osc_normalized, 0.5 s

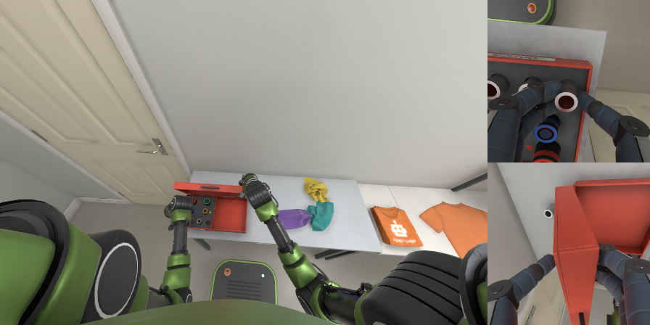R 477 50 210, 23 34 -91, -97 -2 -25, 28, tips 0 -23 146, 12 22 147, -12 22 147. L 346 359 53, 0 -1 -100, 0 100 -1, 14, tips 0 16 145, 12 -16 146, -12 -14 147. Base. Camera 105 7 941, 59 5 -81, 8 -100 0

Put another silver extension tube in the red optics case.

[0.000, 0.000, 0.000, 0.000, 0.000, 0.000, 0.57, 0.000, 0.000, 0.000, 0.000, 0.000, 0.000, 0.000, 0.005, -0.006, 0.000, 0.000, 0.000, 0.000, 0.000, 0.000, 0.62, 0.000, 0.101, 0.027, 0.000, -0.099, 0.027, 0.000, -0.085, 0.020, 0.000, 0.000, 0.000]
